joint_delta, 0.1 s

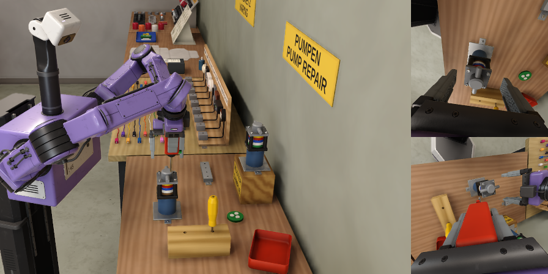R joints 132 29 73 85 -2 -103 67, 460 -36 342, -14 37 -92, -31 86 40, 46. L joints 144 53 55 127 -34 -81 14, 391 134 204, 7 -22 -97, 94 34 -1, 88. Torso joints 728. Base. Camera 814 -1216 938, -19 88 -43, 97 23 4

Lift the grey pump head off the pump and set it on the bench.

R476585503514531500449490 L471346505431527490539489 B500500500
